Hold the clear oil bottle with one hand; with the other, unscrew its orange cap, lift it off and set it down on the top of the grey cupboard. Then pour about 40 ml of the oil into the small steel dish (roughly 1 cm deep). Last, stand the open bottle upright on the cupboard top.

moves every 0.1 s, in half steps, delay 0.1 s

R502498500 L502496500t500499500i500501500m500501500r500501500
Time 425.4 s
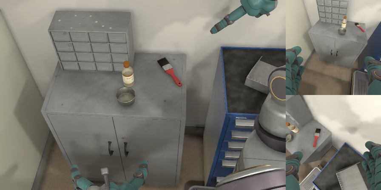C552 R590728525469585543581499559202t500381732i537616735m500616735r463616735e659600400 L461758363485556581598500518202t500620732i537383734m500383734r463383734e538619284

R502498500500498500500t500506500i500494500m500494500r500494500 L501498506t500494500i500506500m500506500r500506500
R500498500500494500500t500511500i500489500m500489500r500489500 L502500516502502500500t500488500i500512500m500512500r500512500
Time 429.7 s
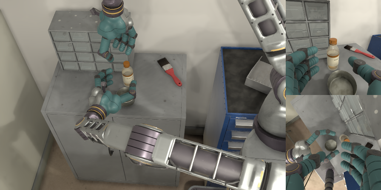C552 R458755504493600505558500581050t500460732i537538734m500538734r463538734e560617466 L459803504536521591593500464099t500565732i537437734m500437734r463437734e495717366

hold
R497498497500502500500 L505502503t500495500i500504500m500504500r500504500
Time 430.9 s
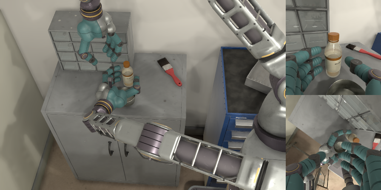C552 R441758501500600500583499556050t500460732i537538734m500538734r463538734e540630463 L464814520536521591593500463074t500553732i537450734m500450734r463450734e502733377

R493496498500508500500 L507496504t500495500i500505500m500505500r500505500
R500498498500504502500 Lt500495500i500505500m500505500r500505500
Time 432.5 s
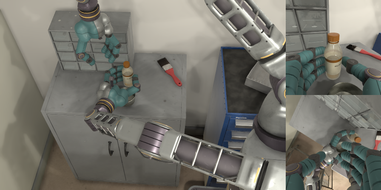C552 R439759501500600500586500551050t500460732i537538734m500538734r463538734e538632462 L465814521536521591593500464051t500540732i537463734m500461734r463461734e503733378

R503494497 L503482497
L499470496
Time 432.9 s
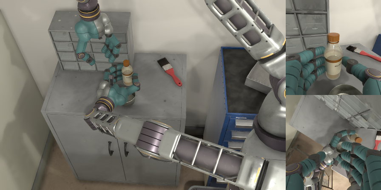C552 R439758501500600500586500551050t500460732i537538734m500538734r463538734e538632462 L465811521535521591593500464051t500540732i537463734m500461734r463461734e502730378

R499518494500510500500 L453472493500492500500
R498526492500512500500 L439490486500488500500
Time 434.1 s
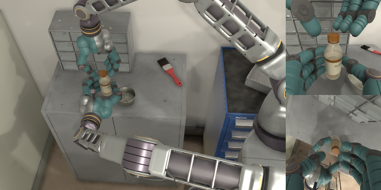C552 R438778499500600500593500537050t500460732i537538734m500538734r463538734e531639462 L439806500514519597599500486051t500540732i537463734m500461734r463461734e492718357

R504512499
R501508498
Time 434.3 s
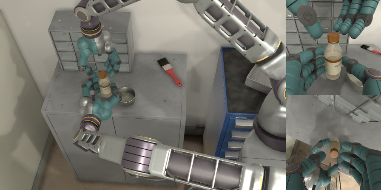C552 R438780500500600500593500538050t500460732i537538734m500538734r463538734e531640462 L439806498514519597599500486051t500540732i537463734m500461734r463461734e491717357

R501506498
R501504498
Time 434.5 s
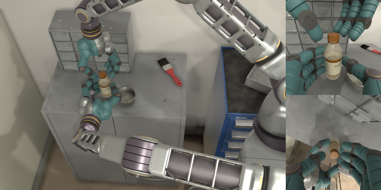C552 R438781499500600500593500538050t500460732i537538734m500538734r463538734e530640462 L439806498514519597599500485051t500540732i537463734m500461734r463461734e492717357

R503502497
hold
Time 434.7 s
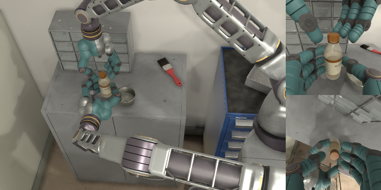C552 R437782499500600500593500538050t500460732i537538734m500538734r463538734e530641462 L439806498515519597599500485051t500540732i537463734m500461734r463461734e492717357

hold
hold
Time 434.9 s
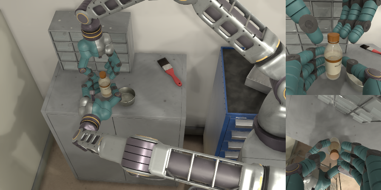C552 R438783499500600500593500538050t500460732i537538734m500538734r463538734e530641462 L439806498515519597599500485051t500540732i537463734m500461734r463461734e492718357

hold
Rt500502500i500498500m500498500r500498500
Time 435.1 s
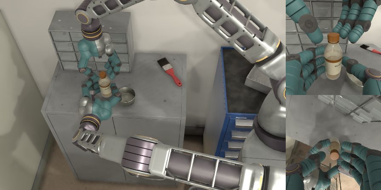C552 R438782499500600500593500538050t500460732i537538734m500538734r463538734e530641462 L439806498515519597599500485051t500540732i537463734m500461734r463461734e492718357

R503496497t500508500i500493500m500493500r500493500
R506496499t500512500i500489500m500489500r500489500
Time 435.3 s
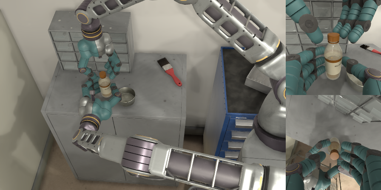C552 R438782499500600500593500538048t500461732i537537734m500537734r463537734e530641462 L439806498515519597599500485051t500540732i537463734m500461734r463461734e492718357

Rt500512500i500489500m500489500r500489500
Rt500510500i500489500m500489500r500489500
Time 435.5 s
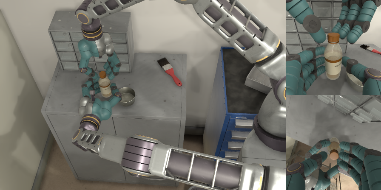C552 R438783500500600500593500538034t500468732i537530734m500530734r463530734e530641462 L439806498515519597599500485051t500540732i537463734m500461734r463461734e492718357

Rt500505498i500499499m500498499r500499499
Rt500512495i500497498m500495498r500497498
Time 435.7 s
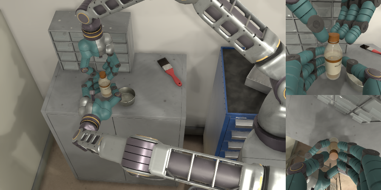C552 R438782500500600500593500538027t500472732i537524734m500527735r463524734e530641462 L439806498515519597599500485051t500540732i537463734m500461734r463461734e492718357

Rt500521490i500493496m500489495r500493496
Rt500521490i500491497m500487495r500491497
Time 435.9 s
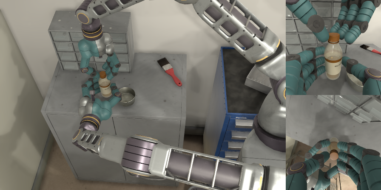C552 R438783500500600500593500538026t500474731i537524733m500529735r463524733e530641462 L439806498515519597599500485051t500540732i537463734m500461734r463461734e492718357

R501496496t500521492i500491498m500483495r500491498
Rt500518493m500480494
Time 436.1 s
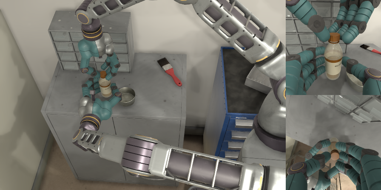C552 R438783500500600500593500538025t500477729i537519731m500530735r463519731e530641462 L439806498515519597599500485051t500540732i537463734m500461734r463461734e492717357

R501494496m500479494
Rt500518493i500497500m500477493r500497500
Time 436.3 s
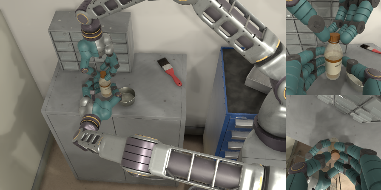C552 R438783499500600500593500538024t500479729i537514730m500531735r463514730e530641462 L439806498514520597599501485051t500540732i537464734m500461734r463461734e492717357

R501494498
R499494496m500476493
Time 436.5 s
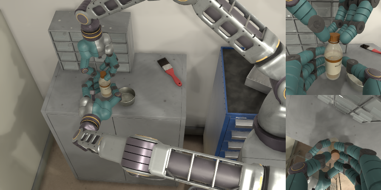C552 R438783499500600500593500537024t500479729i537514730m500531735r463514730e530641462 L439806498514520597599501485051t500540732i537464734m500461734r463461734e492717357

hold
hold
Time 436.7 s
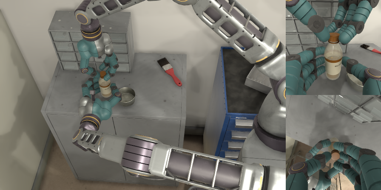C552 R437783499500600500593500537024t500479730i537512730m500532735r463512730e529641462 L439806498514520597599501485051t500540732i537463734m500461734r463461734e492717357

Rt500516494
Rt500514495i500501501m500476493r500501501
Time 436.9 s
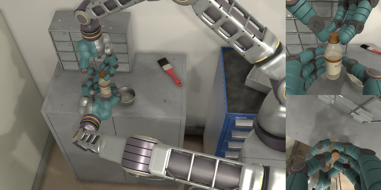C552 R437783499500600500593500537024t500479730i537512730m500532735r463512730e529641462 L439806498514520597599501485051t500540732i537463734m500461734r463461734e492717357

Rt500513495m500477493
R501496498500498500500t500516494m500476493
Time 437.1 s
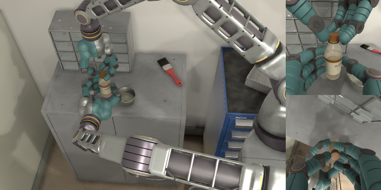C552 R437783499500600500593500537024t500478730i537512731m500531735r463512731e529641462 L439806498514520597599500485051t500540732i537463734m500461734r463461734e492717357

R501496496500484500500t500519492i500498499m500475492r500498499
R501496494500466502500t500521492i500496499m500474492r500496499
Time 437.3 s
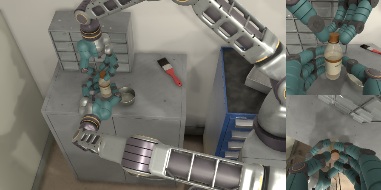C552 R437783499501600500592499539024t500479730i537513731m500531736r463513731e529642462 L439806498514520597599500485051t500540732i537463734m500461734r463461734e492717357

R502494493500442502500m500473491 L503494497
R502494493500422500500m500472491
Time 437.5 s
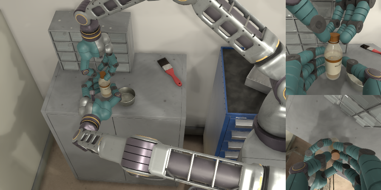C552 R437783499500600500585499553024t500480730i537511730m500532736r463511730e530642462 L439806498514520597599500485051t500540732i537463734m500461734r463461734e492717357

R503494495498406500500
R505496495498398500500t500520491i500499499m500470490r500499499
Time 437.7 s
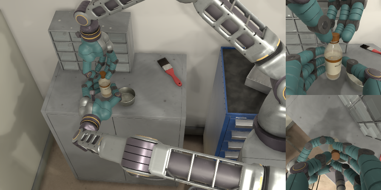C552 R437782498501600501563499578024t500480731i537509730m500532736r463509730e531641464 L439806498514520597599500485051t500540732i537463734m500461734r463462734e492717357

R505496497498394500500
R507496496498392500500
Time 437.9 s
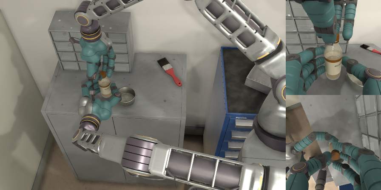C552 R437782498501600501538499593024t500480731i537509730m500532736r463509730e532642467 L439806498514520597599500485051t500540732i537463734m500461734r463462734e492717357

R507494496496392501500
R505494497498394499500e509524543
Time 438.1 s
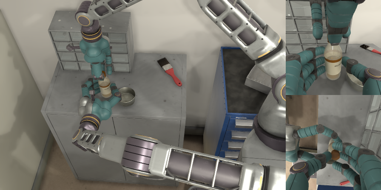C552 R438782498500600501487499599024t500480731i537508729m500532736r463508729e534642471 L439806498515520597599499485051t500540732i537463734m500461734r463462734e492717357

R506496499498396499500
R504496499498398499500 Lt500487496i500509497m500509498
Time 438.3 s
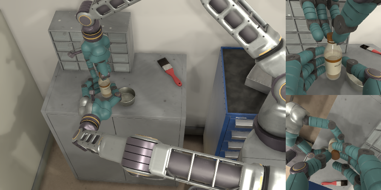C552 R438782498500600501449499586024t500480731i537508729m500532736r463508729e536642475 L438806498515520597599499485050t500539731i537462734m500461734r463462734e492717357

R506496499498398499500
R504496499498398499500
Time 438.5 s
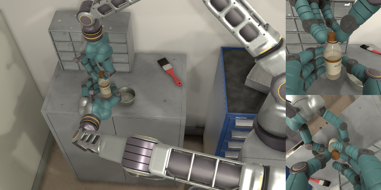C552 R439782498500600501420499561024t500480731i537508729m500532736r463508729e538643478 L438806498515520597599499485050t500539731i537462734m500461734r463462734e492717357

R504496499498398499500
R504498501498398499500 L503494497500500502500
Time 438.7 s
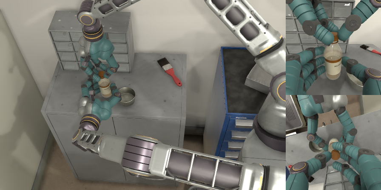C552 R439782498500600501403500526024t500480731i537508729m500532736r463508729e539644481 L438806498515519597599499485050t500539731i537462734m500461734r463462734e492718357

R504498501498398499500
R502496501498400499500
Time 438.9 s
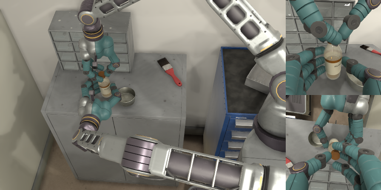C552 R439782499500600500400500497024t500480731i537508729m500532736r463508729e541646484 L438806498515519597599499485050t500539731i537462734m500461734r463462734e492718357

R502496500500400500500e501534531 L504494499
R502498500500398500500
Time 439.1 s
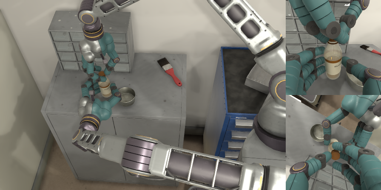C552 R439782499500600500409500459024t500480731i537508729m500532736r463508729e542648487 L438806498515519597599499485050t500539731i537463734m500461734r463462734e492718357

R502498500500398500500t500519492m500469489
R500496500498398499500
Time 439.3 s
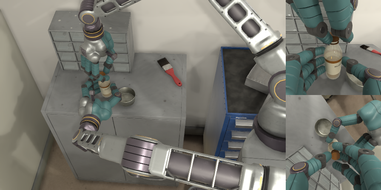C552 R439782500500600500431500428024t500480731i537508729m500532736r463508729e543650490 L439806498515519597599499485050t500540731i537463733m500461734r463462734e492718357

R500496498500398498500
R500498498500398500500 Lt500487497i500507499r500508498
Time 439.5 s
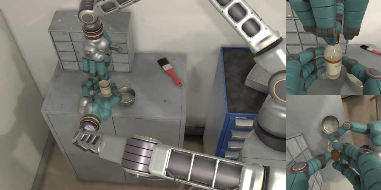C552 R439781500500600500473500404024t500480731i537508729m500532736r463508729e544652493 L439806498515519597599499485050t500540731i537463733m500461734r463462734e492718357

R500498498500400500500
R501496498498402500500
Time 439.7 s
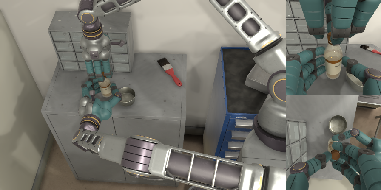C552 R439781500500600500511500401024t500480731i537508729m500532736r463508729e544654495 L439806498515519597599500485051t500540731i537464733m500461734r463462734e492718357

R499496496498404500500e495536522
R500498498500406500500
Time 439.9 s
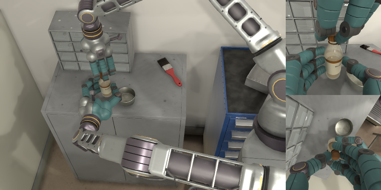C552 R438781500500600500546500411024t500480731i537508729m500532736r463508729e545656497 L439806498515519597599500485051t500541732i537464733m500462734r463462734e492717357

R500496498500416500500
R501492496500450500500
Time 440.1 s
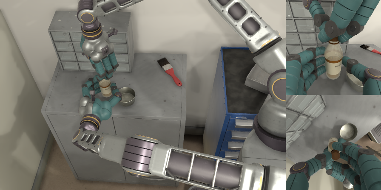C552 R438781500500600500574500433024t500480731i537508729m500532736r463508729e545659499 L439806498514519597599500485051t500541732i537464734m500462734r463462734e492717357

R503488497
R503490497
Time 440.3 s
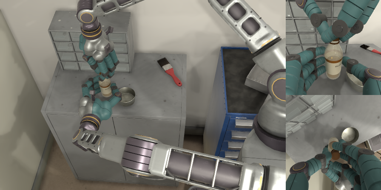C552 R438781500500600500583500444024t500480731i537508729m500532736r463508729e545660500 L439806498514519597599500485051t500541732i537464734m500462734r463462734e492717357

hold
hold
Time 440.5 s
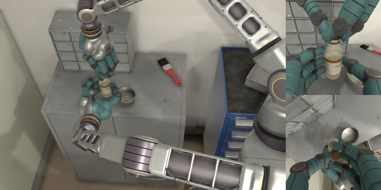C552 R438780500500600500583500444024t500480731i537508729m500532736r463508729e546659500 L439806498515519597599500485051t500541732i537464734m500462734r463462734e492717357

Rt500518493m500468488
R503492497
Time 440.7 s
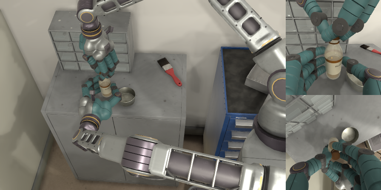C552 R438780500500600500583500444024t500480731i537508729m500532736r463508729e546660500 L439806498514520597599500485051t500541732i537464734m500462734r463462734e492717357

R503482497
R506470499
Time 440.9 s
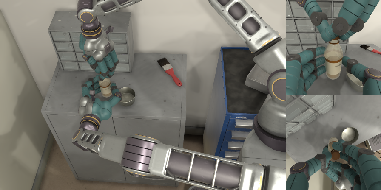C552 R438780500500600500582500443024t500480731i537508729m500532736r463508729e546659500 L439806498515520597599500485051t500541732i537464734m500462734r463462734e492717357

R516450500
R534442504500498500500
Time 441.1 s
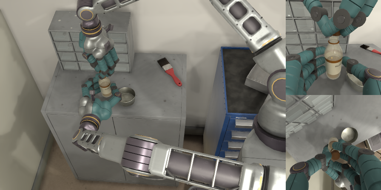C552 R438777501500600500583500443024t500480731i537508729m500532736r463508729e546658499 L438806498515520597599500485051t500541732i537464734m500462734r463463734e492717357

R565458513500494500500e548470519
R595486520500492498500
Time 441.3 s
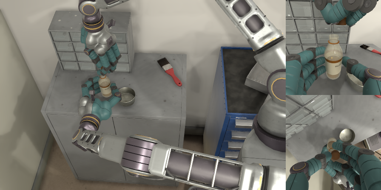C552 R442771501500600501583501444024t500480731i537508729m500532736r463508729e550653499 L439806498515519597599500485051t500541732i537464734m500462734r463463734e492717357

R605510524498492499500
R600524521498492499500 L503496497
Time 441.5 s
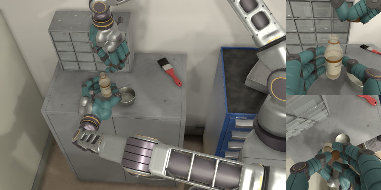C552 R450770503500600501585501447024t500480731i537508729m500532736r463508729e558648502 L439806498515519597599500485051t500541732i537464734m500462734r463463734e492718357

R589546517498492499500
R576564514497494497500
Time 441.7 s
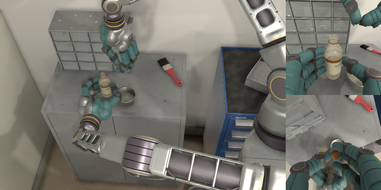C552 R461773506499600501586501449024t500480731i537508729m500532736r463508729e567644504 L439806498515519597599500485051t500541732i537464734m500462734r463463734e492718357

R563580513497496497500
R554588511500496498500e504542532 L501494498
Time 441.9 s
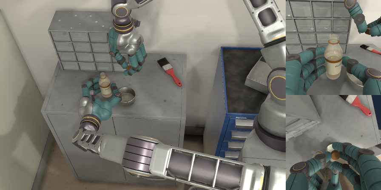C552 R470783508499600500588501452024t500480731i537508729m500532736r463508729e571643506 L439806498515519597599500485051t500541732i537464734m500462734r463463734e492718357

R552590510500494498500e501544531
R551588508t500517493m500467487e496544528
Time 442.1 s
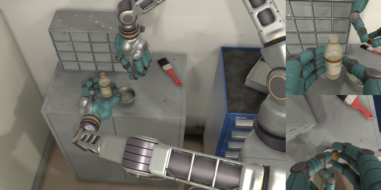C552 R476793509500600500588500453024t500480731i537508729m500532736r463508729e573646509 L439806498515520597599500485051t500541732i537464734m500462734r463463734e492718357

R545586506500496500500
R538586505500496500500
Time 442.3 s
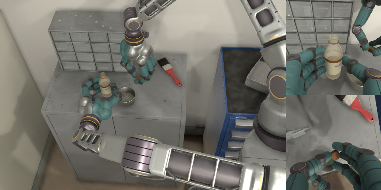C552 R481803510500600500589500455024t500480731i537508729m500532736r463508729e573650512 L439806498515520597599500485051t500541732i537464734m500462734r463463734e492717357

R525578502 L501496498
R515566501
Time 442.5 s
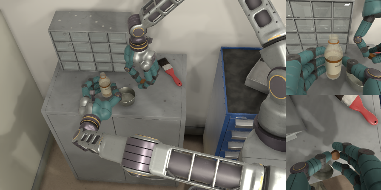C552 R485813511501600500590499456024t500480731i537508729m500532736r463508729e573654514 L439806498514520597599500485051t500541732i537464734m500462734r463463734e492717357

R506548499
R504534499
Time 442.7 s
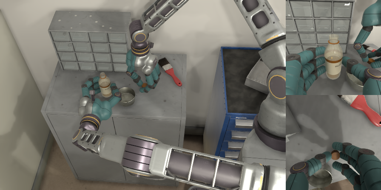C552 R485820511501600499590499456024t500480731i537508729m500532736r463508729e571659516 L439806498514520597599500485051t500541732i537464734m500462734r463463734e492717357

R501520498
R503514497
